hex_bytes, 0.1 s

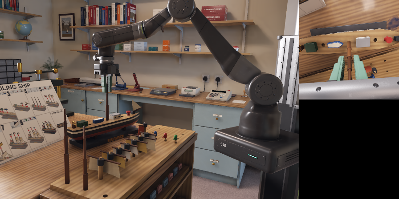R -194 168 1149, 0 100 0, 65 -1 76, 19. Base. Camera 403, 0 18 98, 100 -3 0

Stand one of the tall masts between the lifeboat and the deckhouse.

800800800800800800C38800800800
